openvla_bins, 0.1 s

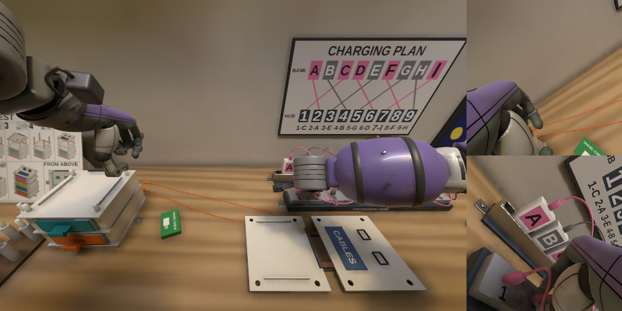R 260 113 531, 46 72 52, 22 -66 72, 0, tips 8 40 124, 18 55 127, 6 44 65, -11 43 57. L -197 18 321, 0 84 54, 0 54 -84, 15, tips 17 -25 106, 17 -68 108, 6 -44 74, -10 -40 66. Base. Head 0 33. Camera 441, 0 -84 -54

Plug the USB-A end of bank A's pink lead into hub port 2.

128 128 128 128 128 128 14 129 127 128 128 130 128 128 128 131 127 129 128 128 128 128 128 128 128 41 128 128 128 128 128 128 128 128 128 128 128 128 128 128 128 128 128
